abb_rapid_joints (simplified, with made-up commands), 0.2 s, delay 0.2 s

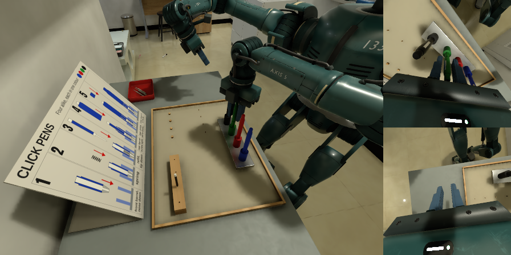R joints 127 68 -121 98 -54 115 -131, 334 -364 180, -51 14 -85, 29 96 -1, 20. L joints 96 -1 -89 85 96 -92 97, 398 -95 110, 0 0 -100, -19 98 0, 24. Torso joints 256. Base. Camera 737 210 503, -34 -61 -72, -85 52 -3
T_ROB_R: MoveAbsJ [126.9,67.7,-121.1,97.6,-53.6,114.6,-131.3], v10, fine, tool0;
T_ROB_R: g_MoveTo 19.8;
T_ROB_L: MoveAbsJ [96.4,-1.3,-88.5,84.7,96.1,-92.0,96.8], v10, fine, tool0;
T_ROB_L: g_MoveTo 23.8;
Set_torso [256.3];
Set_base [0.0,0.0,0.0];

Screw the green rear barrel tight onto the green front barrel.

T_ROB_R: MoveAbsJ [126.9,67.7,-121.1,97.6,-53.5,114.7,-131.3], v10, fine, tool0;
T_ROB_L: MoveAbsJ [98.3,-1.2,-90.5,84.9,98.0,-90.0,147.9], v40, fine, tool0;
